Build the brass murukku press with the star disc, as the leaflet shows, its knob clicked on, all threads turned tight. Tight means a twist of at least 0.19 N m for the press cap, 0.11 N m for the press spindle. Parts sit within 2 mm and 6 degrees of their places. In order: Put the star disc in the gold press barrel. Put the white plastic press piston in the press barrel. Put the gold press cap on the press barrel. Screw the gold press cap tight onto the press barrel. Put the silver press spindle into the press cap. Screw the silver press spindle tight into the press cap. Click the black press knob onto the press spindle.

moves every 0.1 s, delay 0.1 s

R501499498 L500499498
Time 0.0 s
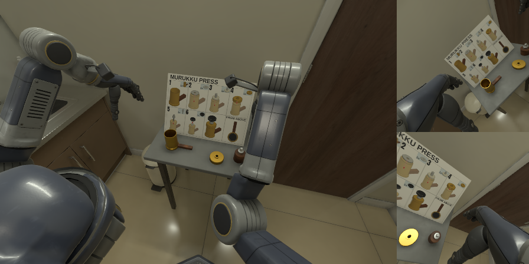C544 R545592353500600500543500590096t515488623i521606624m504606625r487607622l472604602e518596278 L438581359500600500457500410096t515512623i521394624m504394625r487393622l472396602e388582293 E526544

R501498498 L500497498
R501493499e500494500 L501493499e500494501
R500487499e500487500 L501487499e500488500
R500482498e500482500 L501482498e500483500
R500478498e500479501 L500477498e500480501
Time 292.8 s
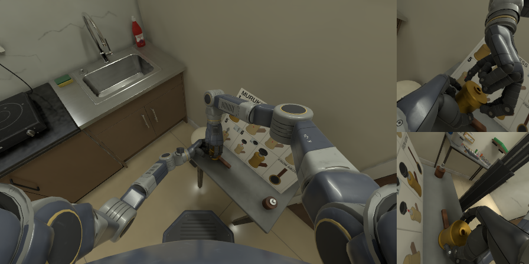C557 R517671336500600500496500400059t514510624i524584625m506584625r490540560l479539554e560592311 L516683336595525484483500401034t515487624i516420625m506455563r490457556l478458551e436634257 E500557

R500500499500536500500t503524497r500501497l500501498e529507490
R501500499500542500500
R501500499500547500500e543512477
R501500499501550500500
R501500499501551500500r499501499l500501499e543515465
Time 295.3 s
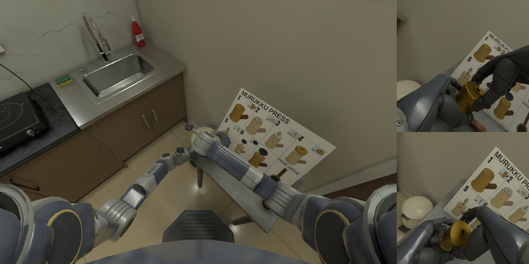C557 R517672336500600501574500568059t511510624i524583625m507584625r490543556l478541551e560630270 L516683336595525483483500402034t515487624i516420625m506455563r490457556l478458551e436634258 E500557

R500500498499511500500
Rt510526497
R500500498500501500500
Lt503474496
R500500499t508521498i498490499m499489498
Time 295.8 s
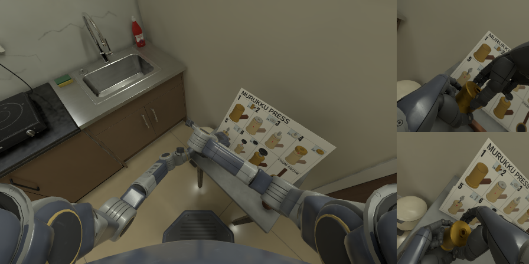C557 R517672336500600500579500561059t512510625i524583625m507584625r490543556l478541551e558629272 L516683336595525483482500402034t515487624i516421625m506455563r490457556l478458551e436634258 E500557

Rt503508500i499496500m500496500
Rt499499500i500501500m500501500
Rt499498500i500502500m500502500
Rt500497500i500503500m500503500
Rt501496500i500504500m500504500
Rt502495500i500505500m500505500r500499502l501498502
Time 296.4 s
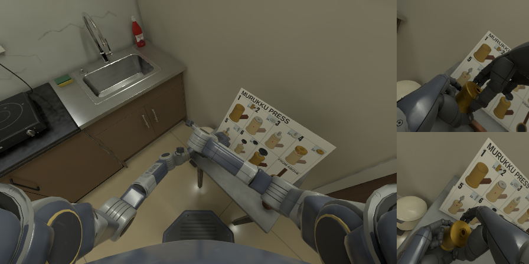C557 R517672336500600500579500561065t511507625i524586625m507587626r490543556l478541551e558629273 L516683336595525483482500402034t515487625i516421625m506455563r490457556l478458551e436634258 E500557

Rt503496500m500503500r500498506l501498505
Rr500498504l501498505
Rt502500500i499501500m499500500r500497504l500499503
Rt501500500r500499505l500500502
Rl500500502
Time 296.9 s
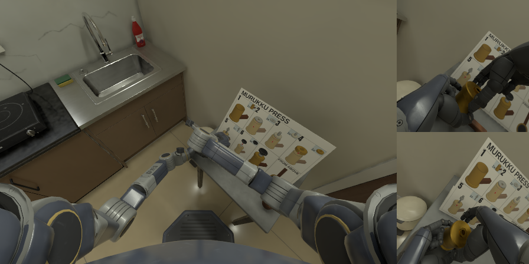C557 R517672336500600500580500561073t514503625i524591625m506591626r490540561l479539556e558629273 L516683336595525483483500401034t515487625i516421625m506455563r490457556l478458551e436634258 E500557

hold
R500498499r500500502l500500502
R500491499r500500501
R500482499500499500500l500500502
R501483499500493500500
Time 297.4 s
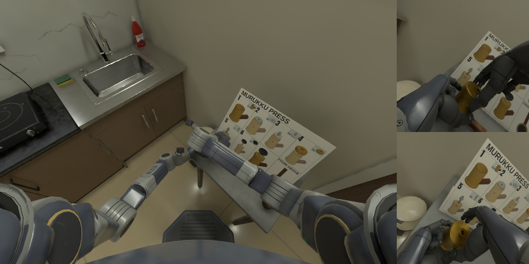C557 R517669336500600500579500561074t515503625i523591625m506591626r490540566l478539559e558629273 L516683336595525483483500401034t515487625i516421625m506455563r490457556l478458551e436634258 E500557

R501490499500486500500t500502500i500497500m500497500
R501495498500482500500t500511500i500488500m500488500
R501497497500481500500
R502497498500478500500t500511500i500488500m500488500e512505479
R501498498500473500500t500510500i500495500m500495500
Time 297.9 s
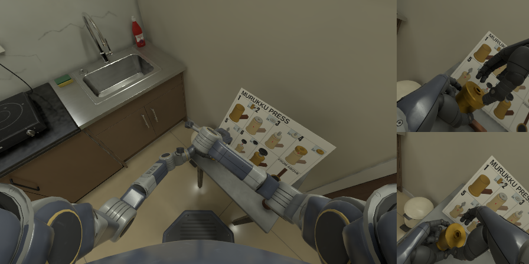C557 R517665336500600500559500581054t515512625i523580625m506580626r490540566l478539560e563631265 L516683336595525483483500401034t515487625i516421625m506455563r490457556l478458551e436634258 E500557

R502499497500469500500i500495500m500494500e510506467
R502499497500465500500t500502500i500496500
R501498498500464500500i500499500m500498500e512501473
R502498498501464500500t501509498i500495499m500495498r500500499l501500499e525494489
R503499498500464500500t501504499i500498499m500498499r500501500l501500500
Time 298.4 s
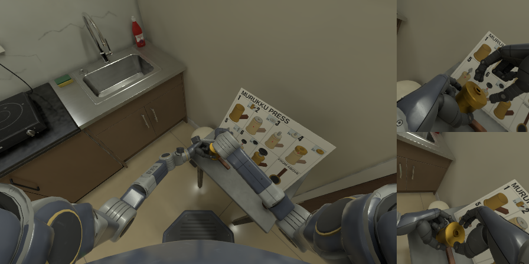C557 R518664335500600500500500600041t515518625i523574625m506573626r490540566l478539560e571632252 L516683337595525483483500401034t515487625i516421625m506455563r490457556l478458551e436634258 E500557

R504500497500464500500t501512498i500494499m500494498r500500498l501500498
R503500497500463500500t500497501i500501501m500502501r500500501l500500501
R503500497500463500500l500500501
R503499497499463500500l500500501
R504499497499464500500 Lt504474495i502524495
